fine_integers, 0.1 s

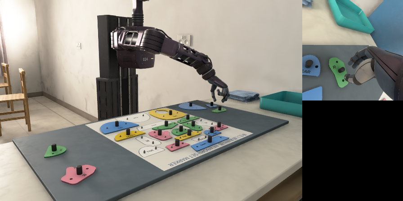R 541 -7 69, 0 -1 -100, 92 39 -1, 23, tips 13 22 104, 20 57 105, 5 57 105, -8 34 55, -18 33 50. Base. Camera 961 -1118 333, -58 79 -23, 81 59 0
54056,-704,6879,17378,26145,-127,2275,1278,2154,10412,2026,5652,10516,476,5726,10475,-821,3373,5533,-1793,3272,4987,0,0,0

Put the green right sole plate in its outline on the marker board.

54260,281,6214,17733,25883,-43,2328,1273,2150,10413,2032,5701,10525,475,5731,10472,-823,3347,5501,-1783,3288,5041,-1,2,0
